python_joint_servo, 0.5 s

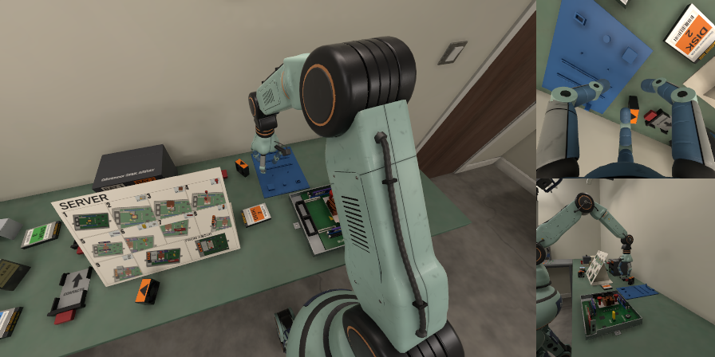R joints -6 33 90 -1 51 -87, 538 59 129, 0 -1 -100, -7 100 -1, 51, tips 0 -34 146, 29 17 146, -29 17 146. Torso joints 300. Base. Camera 43 190 695, 59 -17 -79, -27 -96 0
arm.servo_j([-0.111, 0.567, 1.573, -0.024, 0.891, -1.519])
arm.gripper.move(0.051)
arm.move_thumb(0.000, -0.034, 0.146)
arm.move_index(0.029, 0.017, 0.146)
arm.move_middle(-0.029, 0.017, 0.146)
torso.move(0.300)
base.move(0.000, 0.000, 0.000)

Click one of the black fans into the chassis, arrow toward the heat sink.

arm.servo_j([-0.229, 0.848, 1.103, -0.029, 1.084, -1.831])
arm.gripper.move(0.052)
